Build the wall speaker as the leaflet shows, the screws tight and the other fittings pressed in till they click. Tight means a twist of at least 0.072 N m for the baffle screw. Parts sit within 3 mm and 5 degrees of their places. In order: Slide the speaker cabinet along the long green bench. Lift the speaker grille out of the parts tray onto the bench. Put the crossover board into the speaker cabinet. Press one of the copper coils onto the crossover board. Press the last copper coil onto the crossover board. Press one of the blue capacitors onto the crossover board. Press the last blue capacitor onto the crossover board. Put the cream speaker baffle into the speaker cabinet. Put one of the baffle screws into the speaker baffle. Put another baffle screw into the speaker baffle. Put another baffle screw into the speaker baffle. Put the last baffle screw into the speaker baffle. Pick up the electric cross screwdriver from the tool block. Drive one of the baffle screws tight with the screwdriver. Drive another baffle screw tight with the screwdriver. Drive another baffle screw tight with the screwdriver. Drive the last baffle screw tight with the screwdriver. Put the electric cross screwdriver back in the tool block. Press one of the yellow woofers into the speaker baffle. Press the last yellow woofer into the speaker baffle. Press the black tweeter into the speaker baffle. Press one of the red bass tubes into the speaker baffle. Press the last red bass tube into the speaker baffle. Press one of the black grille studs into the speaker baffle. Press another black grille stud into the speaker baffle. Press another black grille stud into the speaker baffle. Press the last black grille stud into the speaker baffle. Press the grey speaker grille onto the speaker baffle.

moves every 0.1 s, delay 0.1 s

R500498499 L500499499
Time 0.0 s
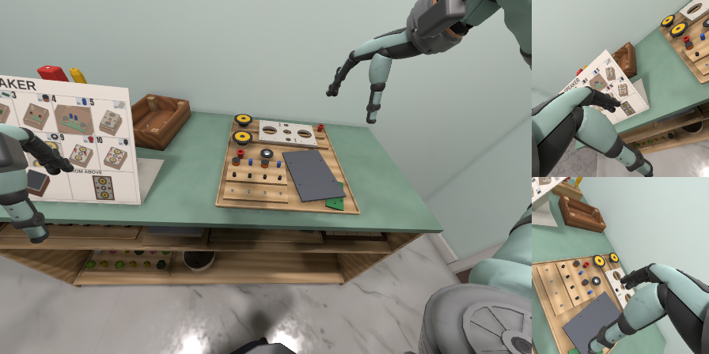C547 R540534328500600500458500591081t513490603i518589604m503590605e613526290 L444551281500600500542500409081t513510603i518411604m503410605e388518227 E475532

L496493499
R500499498 L489484499501499501500
L477479499503498501500
L465479500504498502500
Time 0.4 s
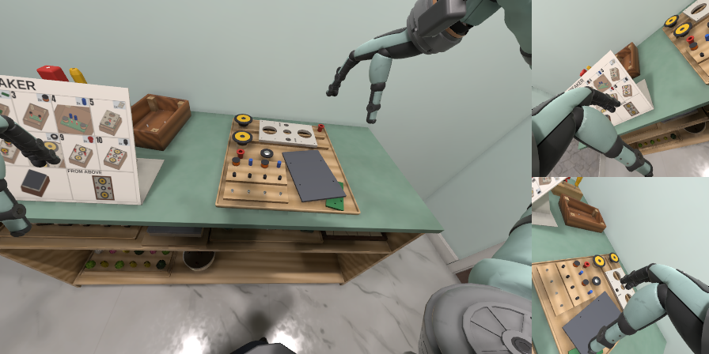C547 R540534328500600500458500591081t513490603i518589604m503590605e613526290 L441547281499600501543501410081t513510603i518411604m503410605e387517225 E475532

L456482501505498503500
L452485501505497503500
L450487501505497503500
L451487502505497504500e490515476
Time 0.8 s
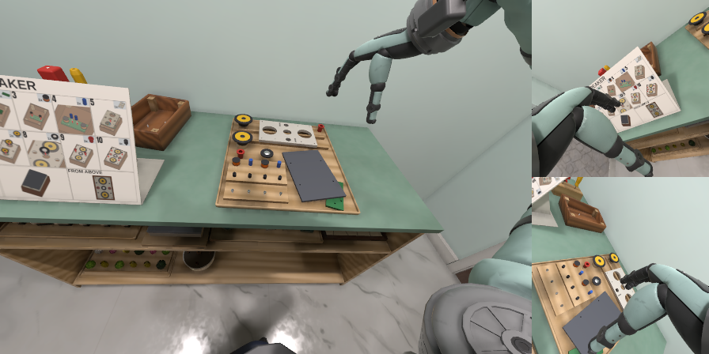C547 R540534328500600500458500591081t513490603i518589604m503590605e613526290 L421540283496600508546509412081t513510603i518411604m503410605e381521213 E475532

L451488502505496504500e492515480
L451489502506496503500e494512478
L451490502506497503500
L451491501505497504500
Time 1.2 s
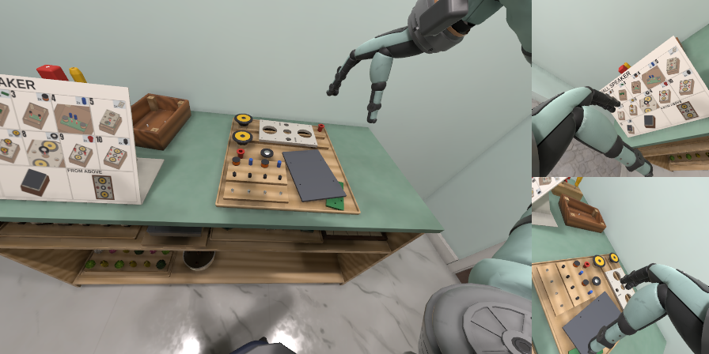C547 R540533328500600500458500591081t513490603i518589604m503590605e613526290 L399535284491598515550518415081t513510603i518411604m503410605e378526201 E475532

L451493501505497504500
L451495502506497504500
L451498502506496504500
L451501502506496503500
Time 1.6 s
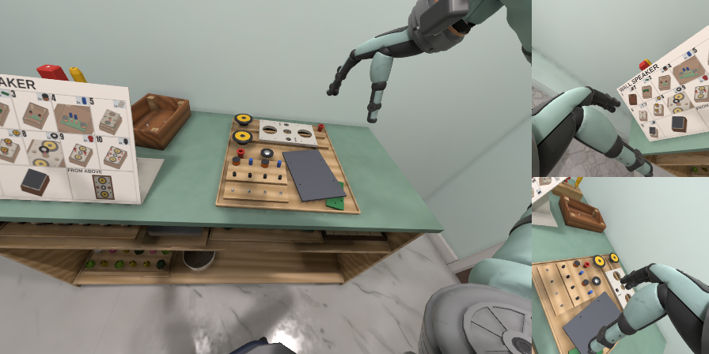C547 R540533328500600500458500591081t513490603i518589604m503590605e613526290 L376532285485596522553527419081t513510603i518411604m503410605e377529192 E475532

L452506503506497503500
L454511502505497504500
L465516501504498503500
L480520501503498501500
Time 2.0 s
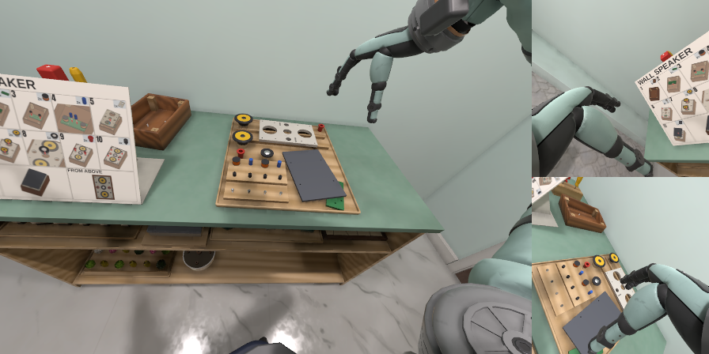C547 R540533328500600500458500591081t513490603i518589604m503590605e613526290 L355536286479594528555535424081t513510603i518411604m503410605e377531187 E475532

L491515500
L498506500501500501500
hold
L501499499500500500500
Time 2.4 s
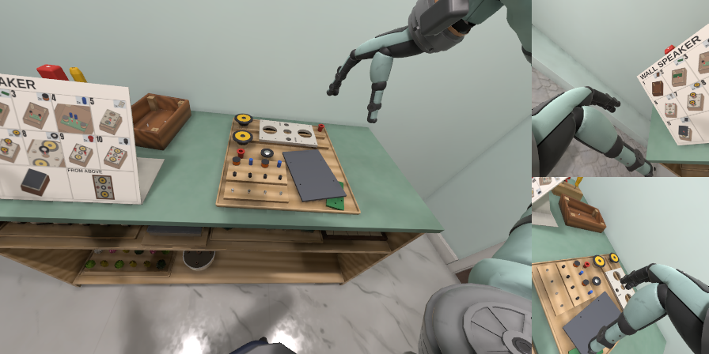C547 R541533328500600500458500591081t513490603i518589604m503590605e613526290 L351542287477593530555538426081t513510603i518411604m503410605e377532185 E475532

hold
B504501501
B513504504
B525508508
B536512512
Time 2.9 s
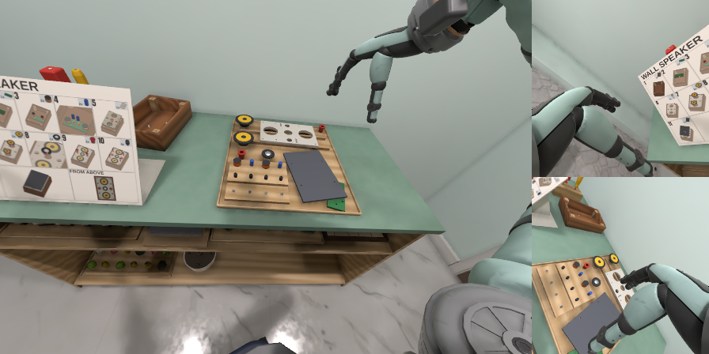C546 R540533328500600500458500591081t513490603i518589604m503590605e612527291 L350541287477592531555538426081t513510603i518411604m503410605e376533186 E475532

L496503503 B546515516
B552516518
B555517518
B556518518
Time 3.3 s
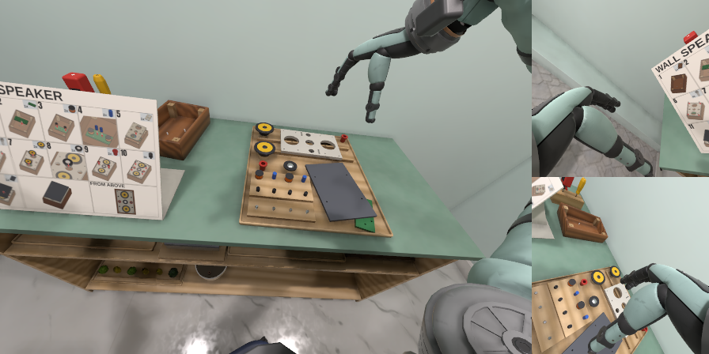C547 R540534328500600499458501591081t513490603i518589604m503590605e613527291 L351542287478593530555537425081t513510603i518411604m503410605e377533185 E475532

B553517518
B547515516
B539513513
B528509510
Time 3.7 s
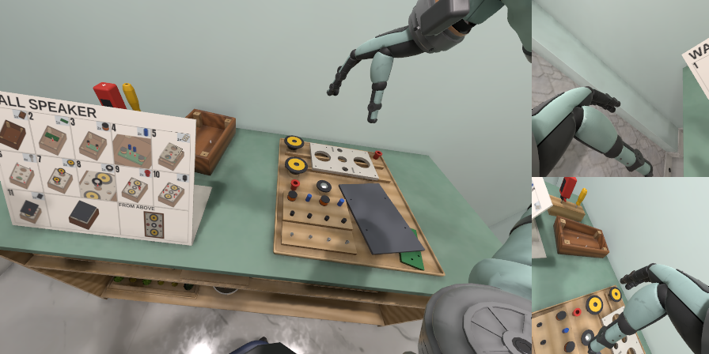C547 R541533327500600499458501591081t513490603i518589604m503590605e614526289 L351542286478593530555537425081t513510603i518411604m503410605e378532184 E475532

B516505506
hold
hold
hold
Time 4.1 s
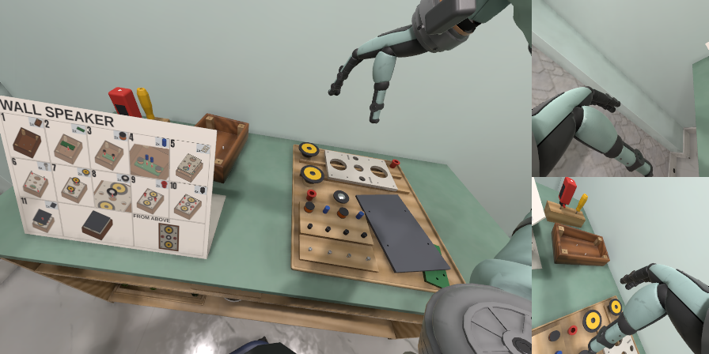C547 R541533327500600500458500591081t513490603i518589604m503590605e614526288 L351542286478593530555537425081t513510603i518411604m503410605e378532183 E475532

hold
hold
hold
hold
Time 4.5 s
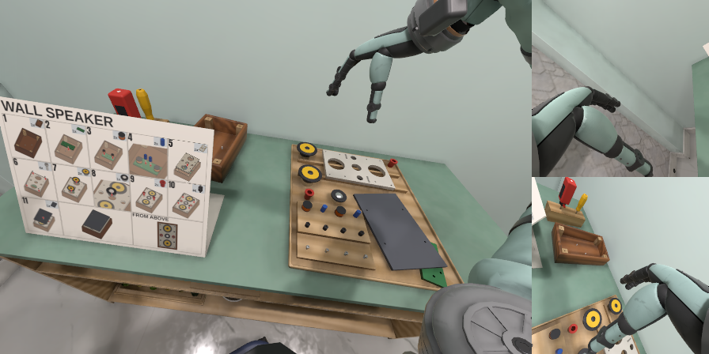C547 R540533328500600500458501591081t513490603i518589604m503590605e613526290 L351542287478593530555537425081t513510603i518411604m503410605e377532185 E475532

hold
hold
hold
R494498506500497500500t500504501i500496501m500496500
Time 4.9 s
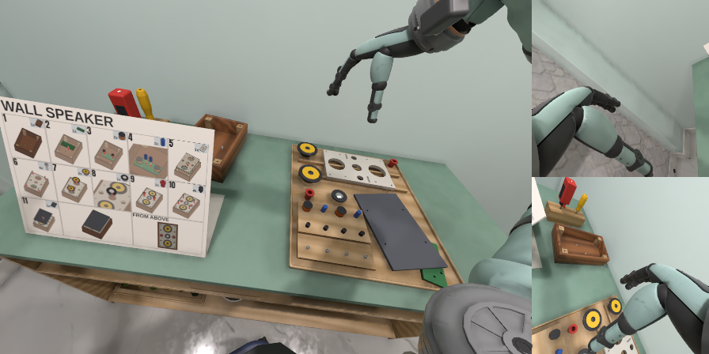C547 R540533328500600500458500591081t513490603i518589604m503590605e613526290 L351542287478593530555538426081t513510603i518411604m503410605e377532185 E475532

R486498513500493500500t500510501i500490501m500490500
R479508520500490500500t500511501i500487501m500488500
R474521524500488500500t500512500i500489500m500488500
R472528526501487500500t500511500i500489500m500488500
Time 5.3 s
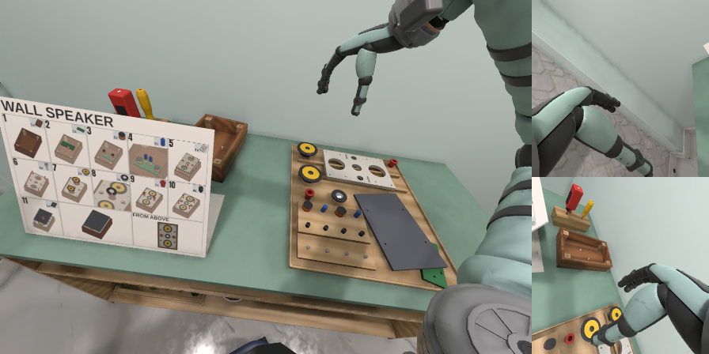C547 R535535333500600499449501586069t513498605i518579606m503581605e607531298 L351542287478593530555537425081t513510603i518411604m503410605e377532185 E475532

R472530527501486501500t500511500i500489500m500488500e475535527
R472530526501486501500t500507500i500497500m500498500e471538526
R471530526501487500500t501524496i500486498m500493499
R471531527501487500500t500502500i500498500m500497500
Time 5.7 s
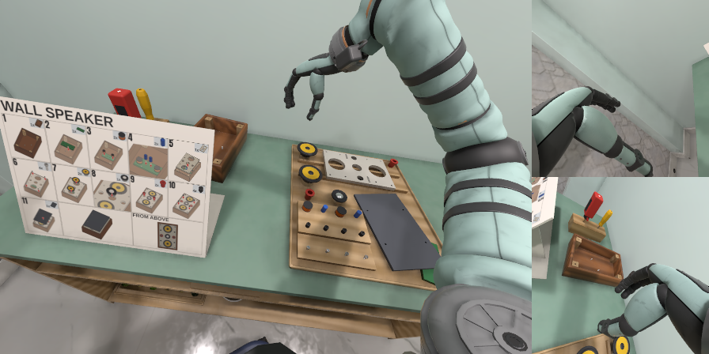C547 R522548345500600499432501574044t513511605i518567606m503568605e596545310 L351542287478593530555537426081t513510603i518411604m503410605e377532184 E475532

R472531527501487501500t501511498i500490498m500493499
R472531526501486501500t500492501i500504500m500499500
R472530526501486500500
R472531527501487500500
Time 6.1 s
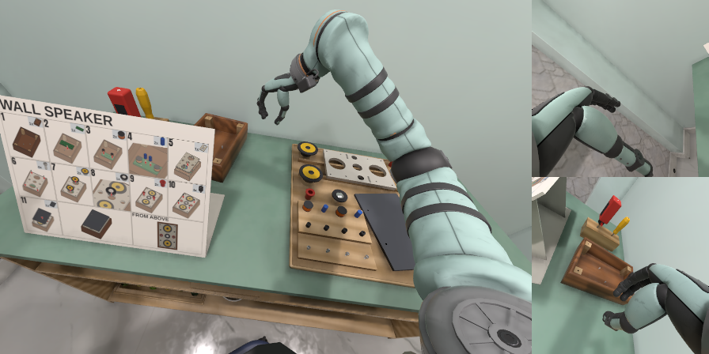C547 R509562357500600499418501558027t513521604i518559604m503563605e582558316 L351542286478593530555537425081t513510603i518411604m503410605e378532184 E475532

R471531527501487501500e458523505
R471530527501486501500
R472531526501487500500
R474532525502488500500
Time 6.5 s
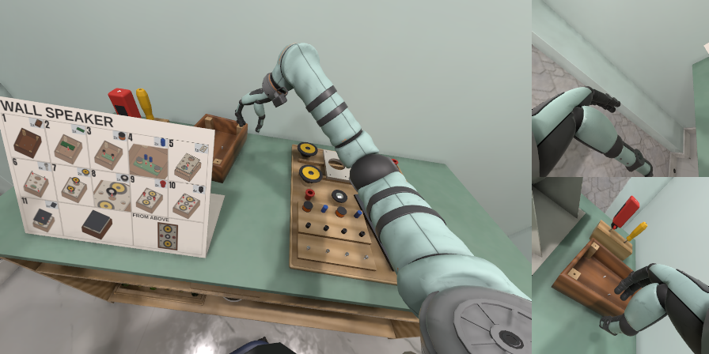C547 R495577369500600499408501539037t513514604i518564605m503564605e565567319 L351542287478593530555538426081t513510603i518411604m503410605e378532184 E475532

R477532523502489501500
R484529516501492501500
R492523508501495500500
R498512503
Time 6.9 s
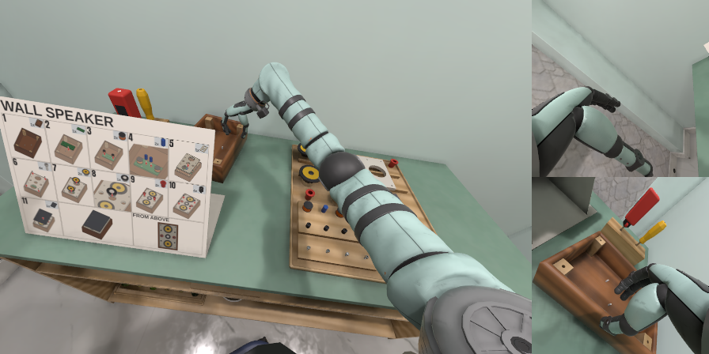C547 R485591379500600499403500524038t513514604i518564605m503564605e548567319 L351542286478593530555537425081t513510603i518411604m503410605e378532184 E475532

hold
hold
hold
hold
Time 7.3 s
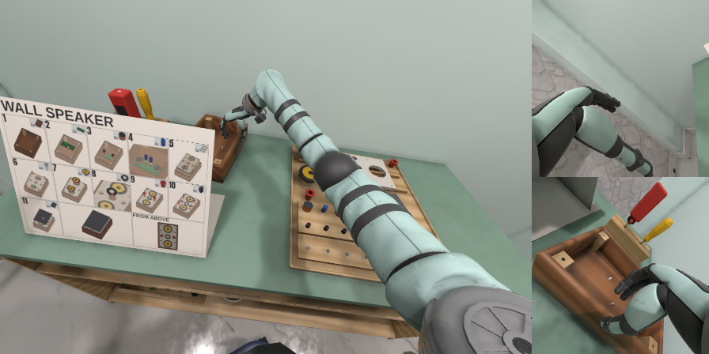C547 R484595380500600500402500522038t513514604i518564605m503564605e546568319 L351542286478593530555537426081t513510603i518411604m503410605e378532184 E475532

hold
hold
R502496498
hold
R502498499
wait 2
